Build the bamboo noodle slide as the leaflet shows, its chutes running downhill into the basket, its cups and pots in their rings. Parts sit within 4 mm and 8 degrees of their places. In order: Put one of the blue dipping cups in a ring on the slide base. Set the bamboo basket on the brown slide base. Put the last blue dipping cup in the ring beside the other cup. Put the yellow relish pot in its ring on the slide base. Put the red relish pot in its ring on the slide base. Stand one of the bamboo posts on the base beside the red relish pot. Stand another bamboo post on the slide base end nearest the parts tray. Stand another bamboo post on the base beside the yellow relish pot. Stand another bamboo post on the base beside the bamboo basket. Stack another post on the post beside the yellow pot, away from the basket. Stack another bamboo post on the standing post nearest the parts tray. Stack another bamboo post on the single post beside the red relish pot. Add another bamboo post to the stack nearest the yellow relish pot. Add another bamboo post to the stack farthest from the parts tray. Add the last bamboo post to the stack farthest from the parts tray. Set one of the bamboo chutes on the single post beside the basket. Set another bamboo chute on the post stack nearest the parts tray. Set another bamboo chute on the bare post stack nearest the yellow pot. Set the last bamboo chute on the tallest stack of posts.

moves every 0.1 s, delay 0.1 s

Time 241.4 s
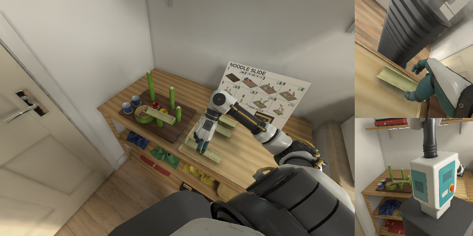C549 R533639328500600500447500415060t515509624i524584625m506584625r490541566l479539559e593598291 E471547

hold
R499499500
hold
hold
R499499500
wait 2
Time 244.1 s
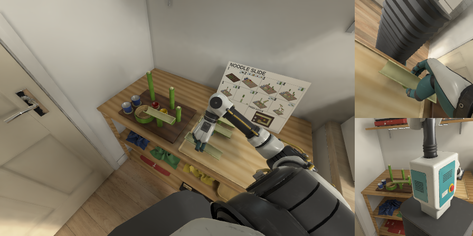C549 R531643331500600500441500419038t515518624i523570625m506570625r490541560l479540554e589604290 E471547

R486483522500519500500r500501497l500500498
R485483523501520500500
R486483522501520500500
R486483522500519500500r499501499l500501499
R486484522500519500500
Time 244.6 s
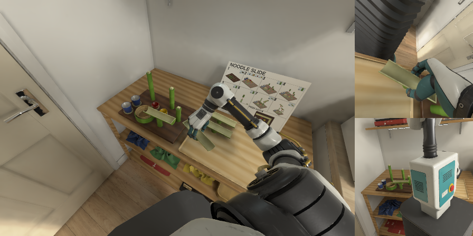C549 R525635342501600500418501443038t515518624i523570625m506570625r491541557l479540552e587602295 E471547

R486483522501519500500
R486483522501519500500r500501499l500501499
R486483522501520501500
R486483522500520500500
R486483522500520500500
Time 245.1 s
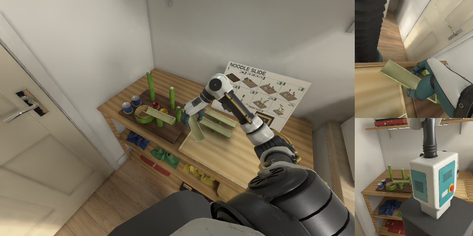C549 R519628354500600500404500473038t515518624i523570625m506570625r490543556l478542551e581603299 E471547

R485483522500519500500
R486483521501519500500
R486483521501519500500
R487483521501520500500
R486483522500520500500
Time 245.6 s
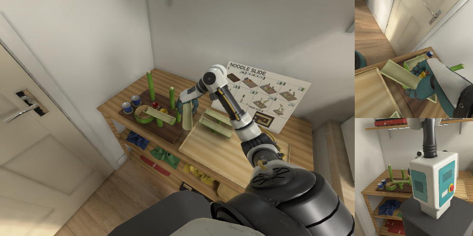C549 R512620365500600500400500506038t515518624i523570625m506570625r490543556l478542551e572606304 E471547

R486482522500520500500
R486482521501519500500
R486483521501519499500
R488485519501517499500
R489486516501515500500
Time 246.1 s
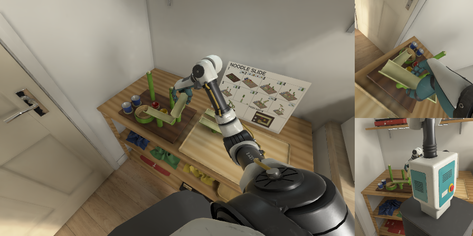C549 R505613376500600499408500539038t515518624i523570625m506570625r490543556l478542551e557608309 E471547

R492489511501511500500
R494492507500508500500
R497495503
hold
hold
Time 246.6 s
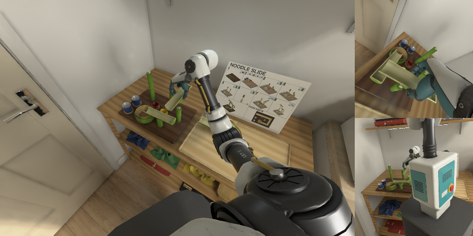C549 R503609381500600499415500552038t515518624i523570625m506570625r490543556l478542551e547608312 E471547

hold
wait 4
R500504498501500500500
R499510498
R499515498501500501500t500511499i500493499
R499516499
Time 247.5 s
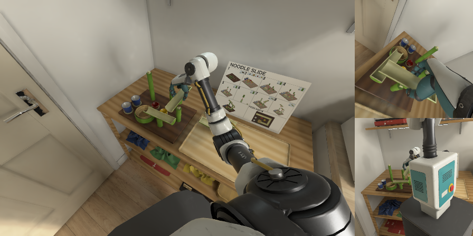C549 R503612381500600500415500552038t515518624i523570625m506570625r490543556l478542551e548609310 E471547

R499516499501500501500
R499514499
R499510498
R499507498
R500505499
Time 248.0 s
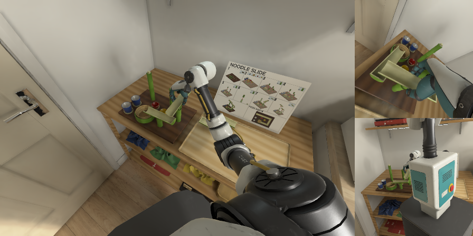C549 R502620381499600501415498552038t514517624i524570626m506570625r490543556l478542551e549612307 E471547

R500505499
R500504499
R499503498
R499501499
hold
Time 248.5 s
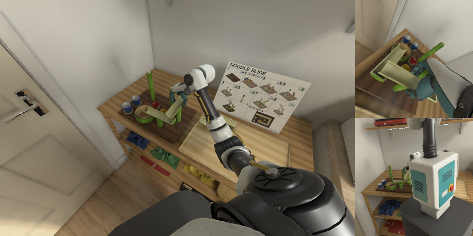C549 R502623381499600501415498552038t514517624i524570626m506570625r490543556l478542551e549613306 E471547

R500498499t502512498
hold
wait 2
Rt501506499i500497499m500498499
Rt499500500i500499500m500499500
Rt500498500i500502500m500502500
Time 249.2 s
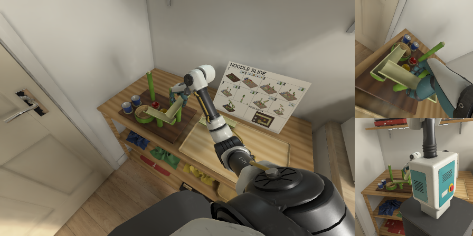C549 R502623381499600501415498552038t515517624i524570626m506570625r490543556l478542551e549613306 E471547

Rt500496500i500504500m500504500
Rt500491500i500514500m500513500r500499502l500499501
Rt500491500i500513500m500513500r500497503l501498505
Rt500496500m500509500r500498506l500499504
Ri499502500m500503500r500499504l500499503
Rt500502500l500499504
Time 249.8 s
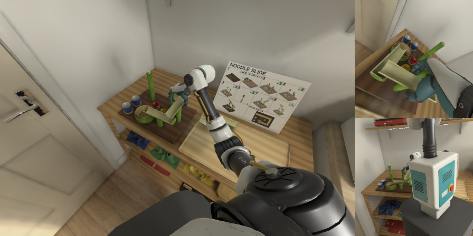C549 R502623381499600501415498552062t515507624i524584626m506584625r490540560l478540554e549613306 E471547

Rr500500502l501499504
Rr500500502
Rr500500502
R499494498r500500502l500500501
R499488498r500500502
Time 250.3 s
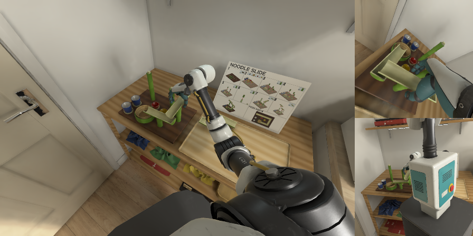C549 R502623381499600501415498552060t515509624i523584626m506585625r490540564l479539559e549613306 E471547

R501479499500501500500r500500502
R505472499500504500500
R512474499500509500500
R520485498500514500500
R526495498500518500500
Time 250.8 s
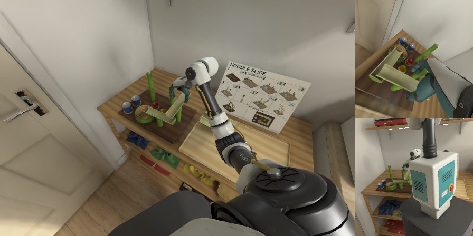C549 R504614381499600501418498557060t515509624i523584626m506585625r490540566l478539560e551610308 E471547

R528500499500520500500
R528500499500520500500
R527500499500520500500
R527502499500520499500
R527506499500520499500
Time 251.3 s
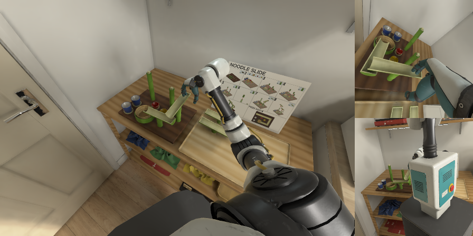C549 R518613381499600501440498580060t515509624i523584626m506585625r490540566l478539560e565610304 E471547

R528510499500520500500
R528512499500520500500
R528514499500520500500
R527515499500520500500
R527515499500521499500
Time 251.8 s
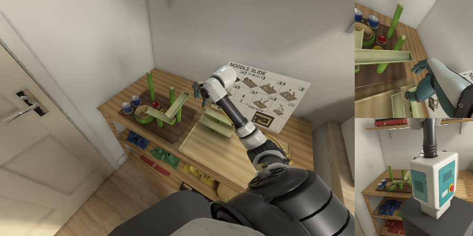C549 R532619381499600501471499596060t515509624i523584626m506585625r490540566l478539560e577608297 E471547

R527515499499521499500
R527515499500520500500
R528515499500520500500
R528515499500520500500
R528515499499520499500
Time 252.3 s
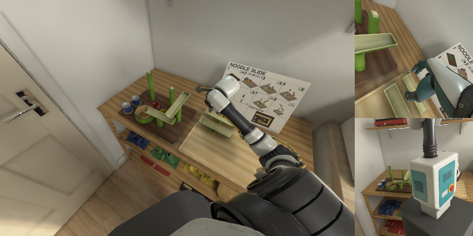C549 R544626381500600501502499600060t515509624i523584626m506585625r490540566l478539560e585606292 E471547

R527515499500520499500
R527515500500520500500
R525514500500519500500
R523512499500517500500
R518509499500514499500
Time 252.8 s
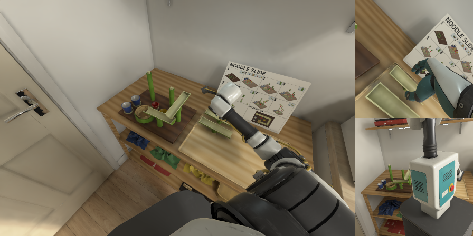C549 R560635382500600500539500592060t515509624i523584626m506585625r490540566l478539560e587606289 E471547

R513506499500510499500
R508503499500506500500
R503501499
hold
hold
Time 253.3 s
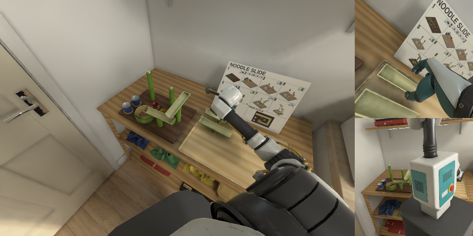C549 R566639381500600500553500585060t515509624i523584626m506585625r490540566l478539560e588606288 E471547

hold
hold
R499507500t500505500i500497499m500495500
R499515500
R498522500t500505500i500496500m500495500
R498522500500500499500t500504500i500495500m500495500
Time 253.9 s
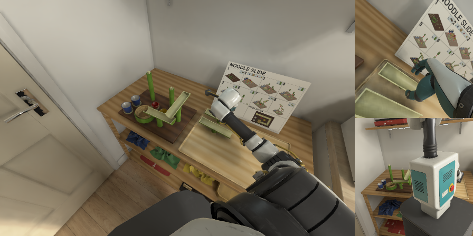C549 R566643382500600500553500585053t515513624i523581625m506580626r490540566l478539560e586608287 E471547

R499520499t500504500i500495500m500495500
R499515499t500504500i500495500m500495500
R499507499t500504500i500495500m500495500
Rt500498500i500495500m500499500
Rt500497500i500495500m500501500
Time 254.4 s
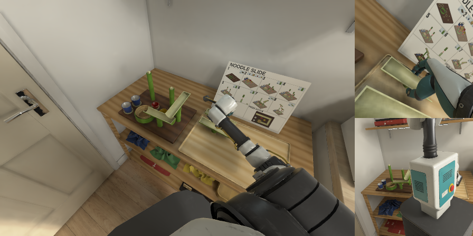C549 R566651382500600500553500585041t515518624i523574625m506574626r490540566l478539560e581614285 E471547

Ri500495500
Ri500495500
Rt500505500i500499500m500497499
Rt501510499i500499499m500495499r500500498l501501498
Rt501514498i500497499m500493498r500500497
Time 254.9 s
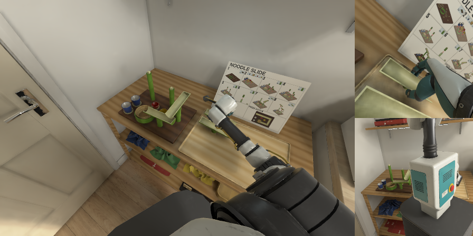C549 R566651382500600500553500585041t515516624i524570626m506573625r490540566l478539559e581614285 E471547

R499492500i499494499r500500497l501500497
R498485500i499492499m500494499r500500497l501500497
R494475502r500500497
R488468503i499492498r500500497l500500498
R478461507r500500497l500500498
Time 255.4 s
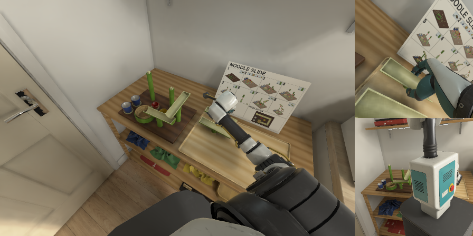C549 R564645382500600500553500585037t515518624i524570626m507571625r490540561l479540555e582612286 E471547

R470457510
R465456511t501512499i499494499r500501497l500501498
R464456512
R463457512
R462459513500499500500r499501499l500501499
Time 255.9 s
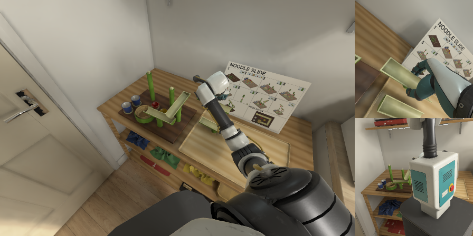C549 R550625388500600500553500585037t515518624i523570626m507571625r490541557l479540552e565614298 E471547

R459464513
R456470515
R452474516r500501499l500501499
R451475516
R451477516
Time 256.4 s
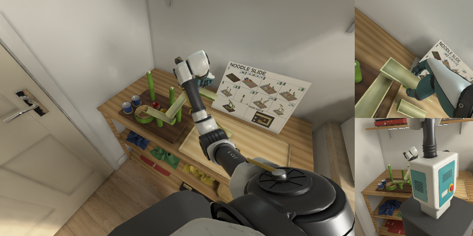C549 R529610395500600500552500585037t515518625i523570626m507571625r490542556l478542551e535609311 E471547

R450479516
R449481516
R451482516
R456483515
R462485512
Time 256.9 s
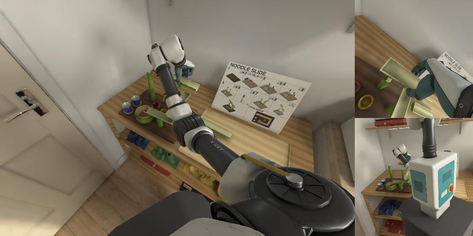C549 R504601404501600500552500585037t515518625i523570626m507571625r490542556l478542551e511595317 E471547

R471488509
R479491506
R489494502
hold
R500498499
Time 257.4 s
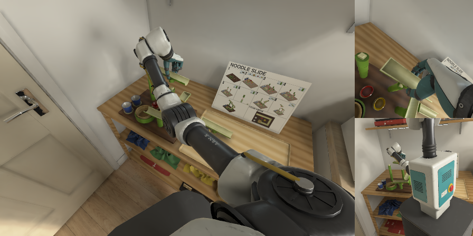C549 R493597408500600500552500585037t515518625i523570626m507571625r490542556l478542551e502584318 E471547

hold
hold
R500504498
R500510498501500499500
R500515499
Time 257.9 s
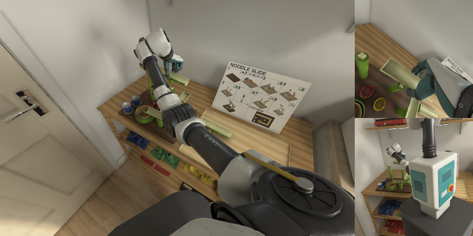C549 R493597408500600500552500585037t515518625i523570626m507571625r490542556l478542551e502585318 E471547

R500515499
R500514499501501500500
R500513498
R499510498
R499507498
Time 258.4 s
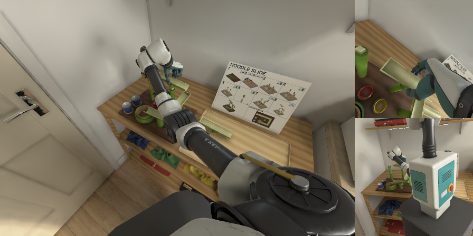C549 R494606408501600501553498585037t515518625i523570626m507571625r490542556l478542551e503589316 E471547

R499506498
R500505499
R500504499
R500502499
R499501498
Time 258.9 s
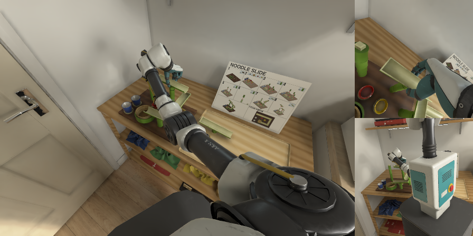C549 R493610408501600501553498585037t515518625i523570626m507571625r490542556l478542551e503591316 E471547

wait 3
Rt500506499i500497499m500497499
Rt500501500i500499500m500499500
Rt500498500i500502500m500502500
Rt500496500i500504500m500504500
Rt500491500i500513500m500512500r500499502l500499501
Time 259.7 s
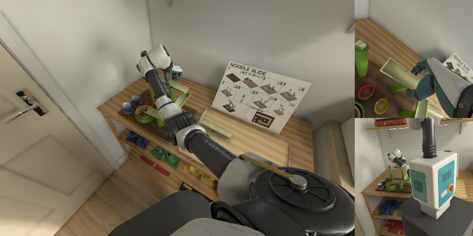C549 R493610408501600501553498585041t515516625i523572626m507573625r490542556l478542551e503591315 E471547

Rt500491500i500513500m500512500r500497503l501498505
Rt500496500i500509500m500508500r500499506l500499503
Ri500502500r500500504l501498505
Rr500500503l500499504
Rr500500502
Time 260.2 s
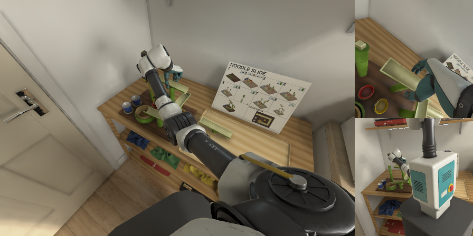C549 R493610408501600501553498585061t515509625i524584626m507585625r490540562l478540556e503591315 E471547

Rr500500502l500500502
R500497499r500500502
R500493498r500500502l501500501
R500487498r500500502
R503480496
R508474493
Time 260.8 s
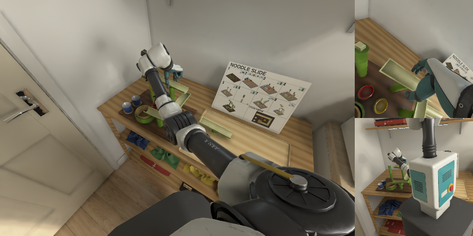C549 R493608408501600501553498585060t515509625i523584626m507585625r490540565l479539559e503591316 E471547

R519478485
R533490475
R543503467499500500500
R548508464
R547513465
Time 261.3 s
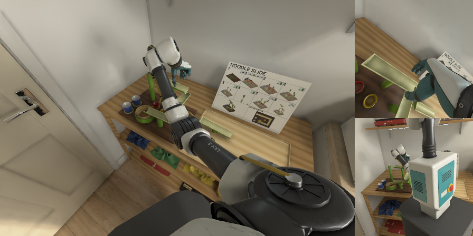C549 R505602400501600502553498585060t515509625i523584626m507585625r490540566l479539559e510598314 E471547

R545521466
R542528468
R541532469499500500500
R540533470
R539533471
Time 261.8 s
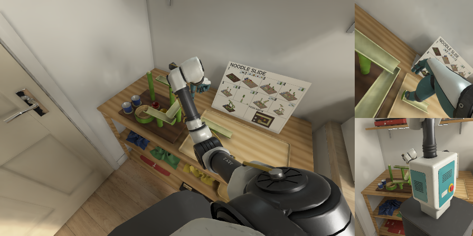C549 R527614384501600501553499585060t515509625i523584626m507585625r490540566l479539559e533616304 E471547

R540534470
R540534470
R537531472
R532527476
R525521480499500500500
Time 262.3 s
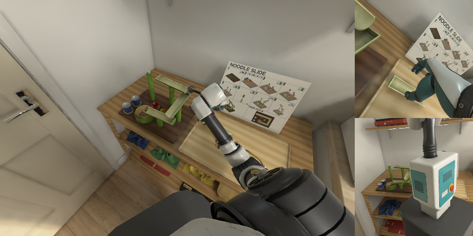C549 R547631370501600501553499585060t515509625i523584626m507585625r490540566l479539559e568620286 E471547

R518515485
R510509491
R504504496
hold
hold
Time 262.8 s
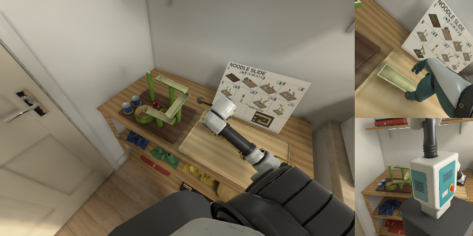C549 R555639364500600500553500585060t515509625i523584626m507585625r490540566l479539559e587612279 E471547

hold
hold
hold
R499499501
hold
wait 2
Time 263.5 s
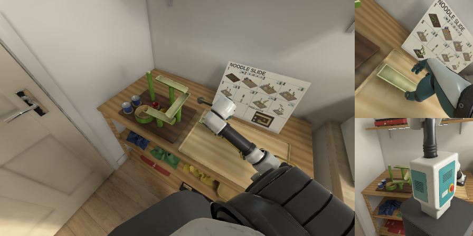C549 R555639364500600500553500585060t515509625i523584626m507585625r490540566l479539559e587612279 E471547

R499506499t500504500i500496500m500495500
R498515499
R498523499t500504500i500496500m500495500
R498524499t500504500i500495500m500495500
R499520499t500504500i500495500m500495500
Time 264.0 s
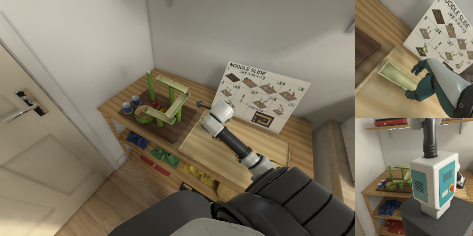C549 R555645364500600500553500585052t515513625i523580626m507579626r490540566l479539559e584616277 E471547

R499515499t500504500i500495500m500495500
Rt500504500i500494500m500495500
R499502499500499501500t500504500i500494500m500494500
Rt500505500i500494500m500494500
Rt500503499i500498499m499499499
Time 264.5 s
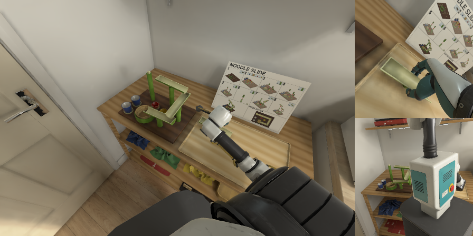C549 R555651364500600500553500585040t515517625i524572626m507573626r490540566l479539559e581619274 E471547

Rt501508499i500497499m499498499r500500499l500500499
Rt501513498i499495499m500496498r500500497l500500497
Ri499494499
R499497500t501513498i499493498m500493498r500500497
R499491500i500492498r500500497l501501498
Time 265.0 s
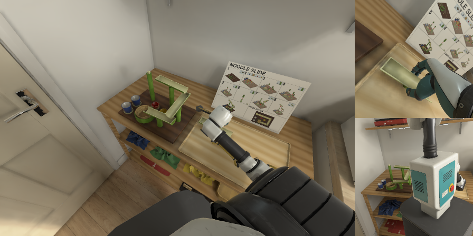C549 R555651364500600500552501585038t515519624i523571626m507572625r490540563l479539557e582618274 E471547

R498484502i500493499l501501498
R495474506501499500500r500500497l501501498
R492466511501497500500l500500498
R487459519500495500500r500501497l500500498
R483454525499493500500
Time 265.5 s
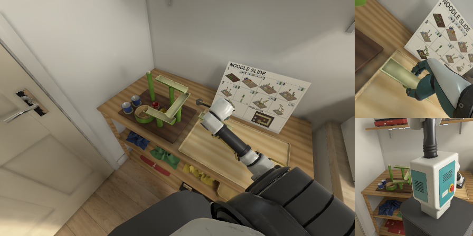C549 R553641367499600501550500587038t515518624i524571626m507571625r490540559l479540553e583616278 E471547

R480451529500492500500l500501498
R479451530500492499500
R479451529500492499500r499501499
R478451529500493500500
R477452529501493500500
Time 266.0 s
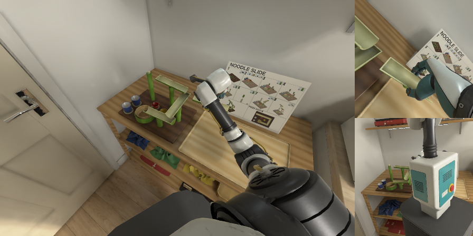C549 R544617381500600500538500592038t515518624i524571626m507571625r490541557l478541551e567614297 E471547

R475456530501493500500m500494499r500501499
R470464533501493500500
R464472537500493500500
R460477537500494500500
R457478535
